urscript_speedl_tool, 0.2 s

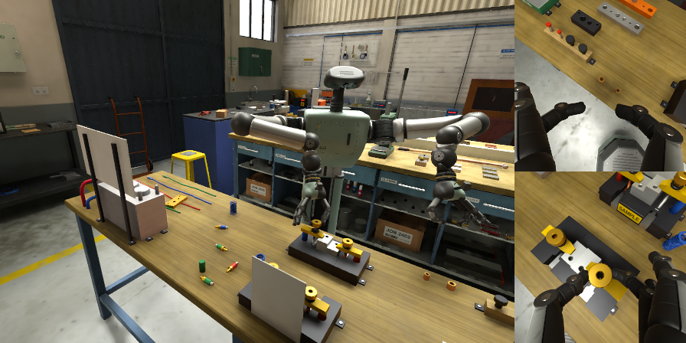R 232 517 864, 5 81 -58, -99 -3 -12, 29, tips 0 -24 144, 23 77 145, 0 22 146, -23 77 145. L 663 467 773, -4 82 -56, -100 0 8, 39, tips 0 30 129, 23 -101 131, 0 -28 131, -23 -103 129. Base. Camera 655, 1 35 94, 100 -2 0

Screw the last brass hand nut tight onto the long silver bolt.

speedl(in_tool([-0.018, -0.002, 0.030, 0.00, 0.00, 0.00]), a=5) # right
rq_move(227) # right
set_thumb([0.000, 0.000, 0.000]) # right
set_index([0.000, 0.000, 0.000]) # right
set_middle([0.000, 0.000, 0.000]) # right
set_ring([0.000, 0.000, 0.000]) # right
speedl(in_tool([0.000, 0.000, 0.000, 0.00, 0.00, 0.00]), a=5) # left
rq_move(174) # left
set_thumb([0.000, 0.000, 0.000]) # left
set_index([0.000, 0.000, 0.000]) # left
set_middle([0.000, 0.000, 0.000]) # left
set_ring([0.000, 0.000, 0.000]) # left
set_base([0.000, 0.000, 0.00])
